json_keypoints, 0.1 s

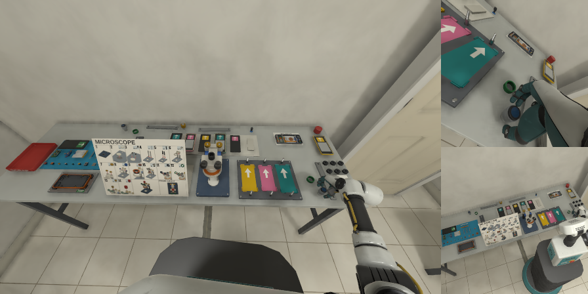R 474 -463 41, 0 1 -100, 100 9 0, 45, tips 15 17 125, 24 77 125, 6 77 125, -10 40 66, -21 39 60. Base. Camera 69 3 783, 65 7 -76, 10 -99 0
{"arm": {"points": [473.9, -463.8, 161.3, 441.4, -465.8, 41.3, 505.9, -460.2, 41.3], "thumb": [15.1, 17.0, 124.6], "index": [23.8, 76.6, 125.4], "middle": [6.3, 77.1, 125.0], "ring": [-9.9, 40.3, 65.9], "little": [-21.4, 39.2, 59.8]}, "base": [0.0, 0.0, 0.000]}

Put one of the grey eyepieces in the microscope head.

{"arm": {"points": [473.6, -463.8, 161.2, 444.1, -465.7, 41.3, 502.6, -460.6, 41.2], "thumb": [15.1, 23.0, 124.6], "index": [23.7, 71.6, 125.4], "middle": [6.3, 72.1, 125.0], "ring": [-9.9, 40.3, 65.2], "little": [-21.3, 39.3, 59.4]}, "base": [-0.1, -0.1, 0.000]}
